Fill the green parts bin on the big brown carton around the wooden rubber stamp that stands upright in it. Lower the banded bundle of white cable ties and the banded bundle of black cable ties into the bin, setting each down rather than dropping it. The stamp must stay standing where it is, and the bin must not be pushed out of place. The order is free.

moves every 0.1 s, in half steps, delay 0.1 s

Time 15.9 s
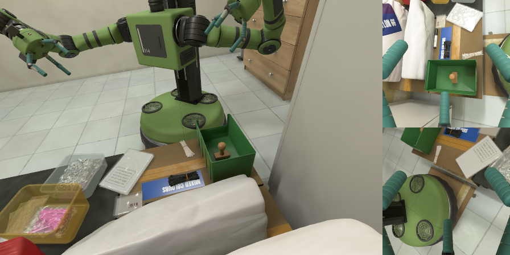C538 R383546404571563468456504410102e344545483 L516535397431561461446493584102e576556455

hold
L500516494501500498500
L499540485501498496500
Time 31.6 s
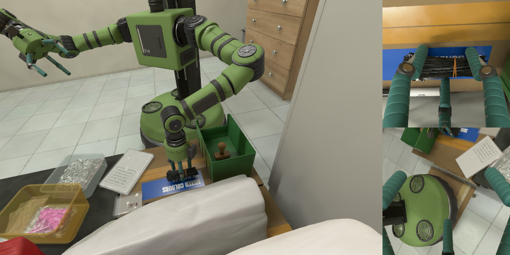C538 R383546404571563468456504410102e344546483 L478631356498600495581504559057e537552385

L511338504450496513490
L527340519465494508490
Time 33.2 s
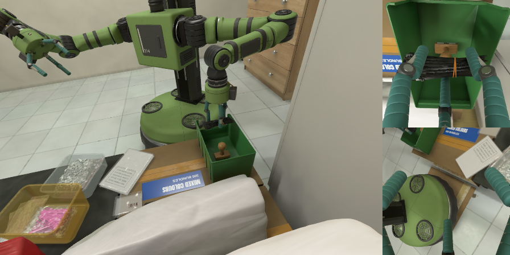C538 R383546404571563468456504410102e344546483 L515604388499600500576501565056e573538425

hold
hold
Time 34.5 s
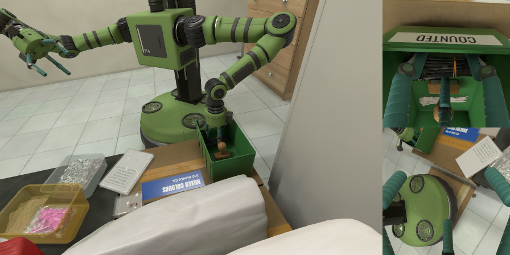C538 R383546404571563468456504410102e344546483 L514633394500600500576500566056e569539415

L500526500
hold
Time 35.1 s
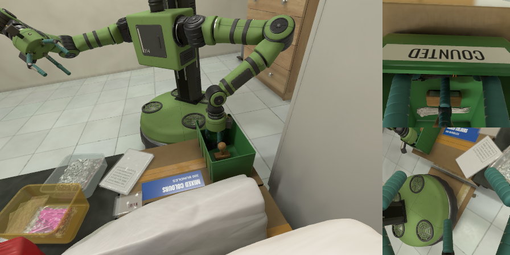C538 R383546404571563468456504410102e344546483 L514639394500600500576500565056e567541413

hold
hold
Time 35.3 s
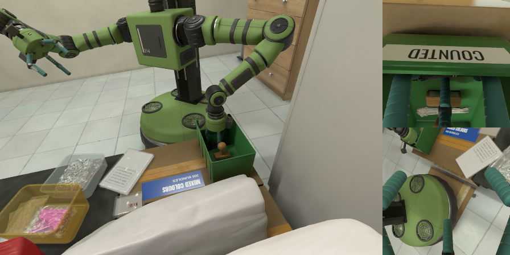C538 R383546404571563468456504410102e344546483 L514639394500600500576500565056e567541413

hold
L501504498
hold
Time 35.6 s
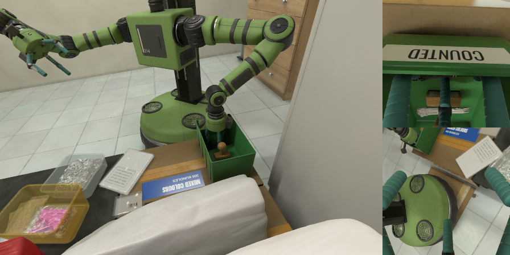C538 R383546404571563468456504410102e344546483 L514639394500600500576500565056e567541413

hold
hold
hold
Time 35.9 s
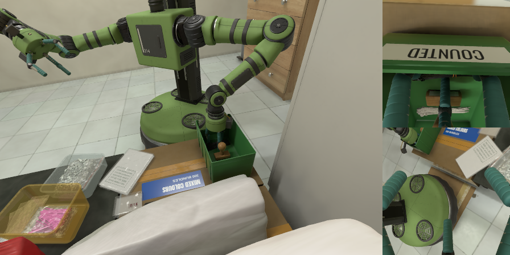C538 R383546404571563468456504410102e344546483 L514639394500600500576500565056e567541413

hold
L500500500
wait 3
L500500500500500500510
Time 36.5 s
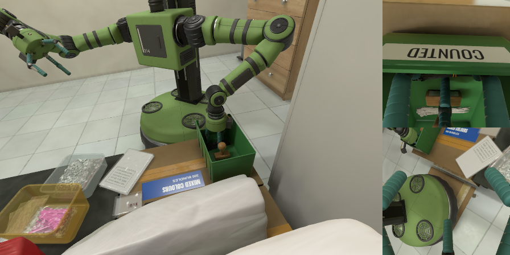C538 R383546404571563468456504410102e344546483 L514639394500600500576500565056e567541413

L500500500500500500509
hold
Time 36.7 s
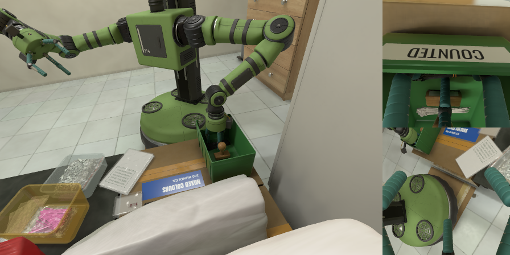C538 R383546404571563468456504410102e344546483 L514639394500600500576500565056e567541413

hold
L500492500
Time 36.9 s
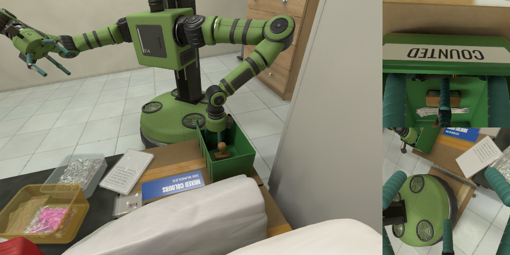C538 R383546404571563468456504410102e344546483 L514639394500600500576500565065e567541413

L498472499
L499440497
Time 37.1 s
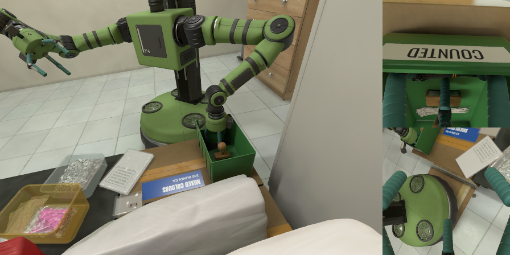C538 R383546404571563468456504410102e344546483 L514638394500600500576500565065e567541413

L500402489
L503370480
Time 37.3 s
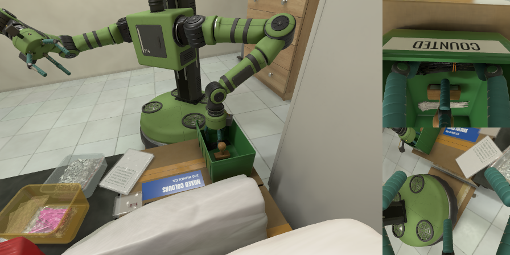C538 R383546404571563468456504410102e344546483 L514634394500600500576500566065e568540414

L506352466
L510346450494500500512e520490548
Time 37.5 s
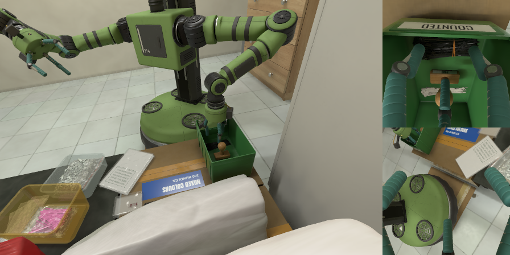C538 R383546404571563468456504410102e344546483 L514624392500600500575500566065e570538418

L514350428480500497500e514500535
L517356415468500494534
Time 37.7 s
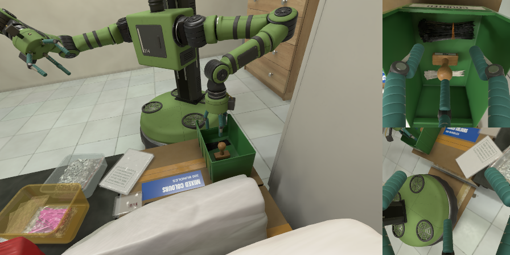C538 R383546404571563468456504410102e344546483 L515612389500600498575501566073e572536423

L519366411460500491500
L517380421460500491515
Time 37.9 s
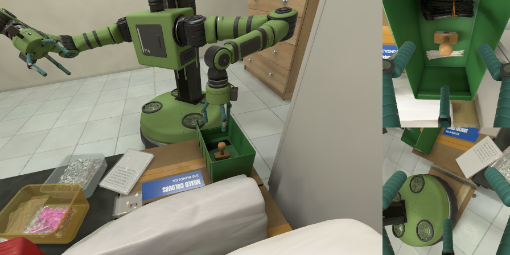C538 R383546404571563468456504410102e344545483 L516601382502599490576506565096e573536425

L512402445471500493500
L506426468481498495500
